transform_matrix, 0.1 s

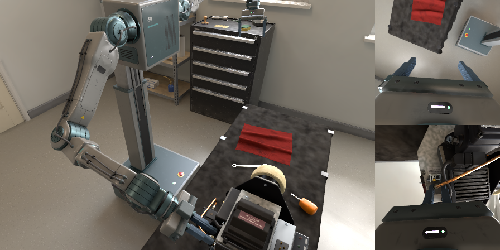R 673 -570 194, 87 15 -47, -17 99 -1, 17. L 429 404 423, 19 -23 -96, -95 -29 -12, 110. Camera 775 -855 776, -41 69 -60, 86 51 0
right matrix: -0.458 -0.170 0.873 0.673 -0.085 0.985 0.147 -0.570 -0.885 -0.007 -0.466 0.194; gripper: 0.017
left matrix: 0.247 -0.951 0.187 0.429 -0.931 -0.286 -0.226 0.404 0.268 -0.118 -0.956 0.423; gripper: 0.110

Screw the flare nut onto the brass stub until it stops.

right matrix: -0.485 -0.180 0.856 0.673 -0.401 0.915 -0.035 -0.569 -0.777 -0.360 -0.516 0.195; gripper: 0.000
left matrix: 0.246 -0.951 0.188 0.429 -0.931 -0.286 -0.226 0.404 0.269 -0.119 -0.956 0.423
